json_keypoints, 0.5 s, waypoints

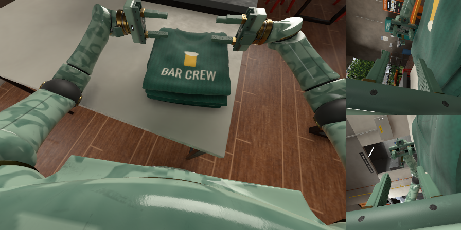R 651 -81 133, 2 100 -3, 0 -3 -100, 48. L 647 101 133, 5 -100 -1, 1 1 -100, 49. Base. Head 8 66. Camera 209 8 372, 40 6 -91, 14 -99 0
{"right": {"points": [647.7, -201.3, 136.0, 650.6, -80.4, 166.7, 650.9, -82.3, 98.6]}, "left": {"points": [640.6, 220.5, 134.7, 646.9, 101.0, 98.8, 646.3, 100.2, 167.8]}, "base": [0.0, 0.0, 0.000], "head": [0.141, 1.150]}

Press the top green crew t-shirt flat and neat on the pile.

{"right": {"points": [652.5, -201.0, 108.6, 655.5, -80.1, 139.3, 655.8, -82.0, 71.3]}, "left": {"points": [646.1, 220.7, 106.2, 652.6, 101.3, 70.2, 652.0, 100.5, 139.3]}}
